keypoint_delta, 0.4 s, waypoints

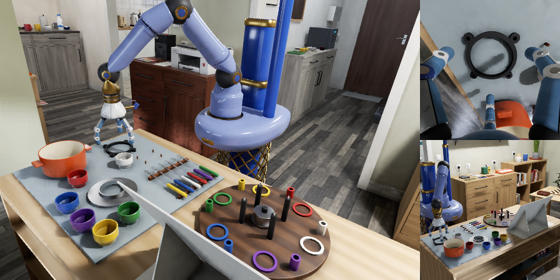R -343 469 953, 1 100 1, 11 1 -99, 123, tips 0 -70 147, 60 35 147, -60 35 147. Base. Camera 531, 2 44 90, 100 -6 0

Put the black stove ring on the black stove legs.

R506529501499499504500499495t500500500i500500500m500500500
